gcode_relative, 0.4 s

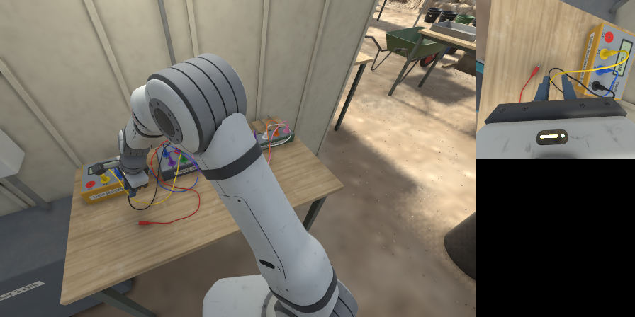R 448 457 150, 0 38 -92, 79 56 24, 24. Base. Camera 3 142 732, 69 -7 -72, -9 -100 0

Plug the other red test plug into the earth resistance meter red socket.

G91 G1 X-36.3 Y-68.3 Z-12.8 A15.9 B14.9 C-9.3 S23.9
